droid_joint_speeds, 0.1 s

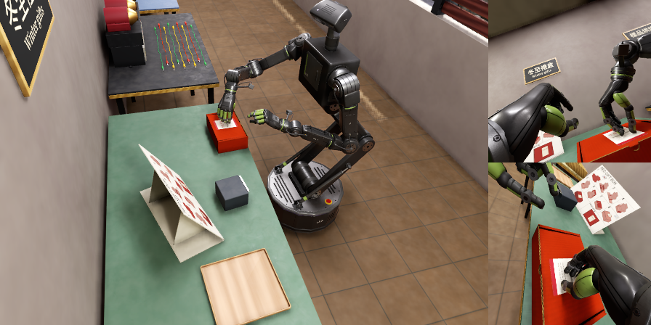R joints 53 23 -50 92 57 -73 -4, 525 -27 90, 1 1 -100, 58 82 2, 13, tips 15 32 124, 21 60 125, 4 61 125, -12 62 121, -27 64 110. L joints -14 12 -14 127 11 -3 9, 451 99 171, 85 -42 -33, -37 -2 -93, 8, tips 15 -31 125, 15 -64 126, 7 -44 75, -10 -40 66, -21 -39 60. Torso joints 381. Base. Camera 952 1419 1198, -25 -69 -68, -95 31 3

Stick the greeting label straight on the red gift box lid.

[0.04, 0.00, 0.02, 0.02, 0.03, -0.04, 0.02, 0.86, 0.000, 0.000, 0.000, 0.000, 0.000, 0.000, 0.000, 0.000, 0.000, 0.000, 0.000, 0.000, 0.000, 0.000, 0.000, 0.00, 0.00, 0.00, 0.00, 0.00, 0.00, 0.00, 0.91, 0.000, 0.000, 0.000, 0.000, 0.000, 0.000, 0.000, 0.000, 0.000, 0.000, 0.000, 0.000, 0.000, 0.000, 0.000, 0.000, 0.000, 0.000, 0.00]
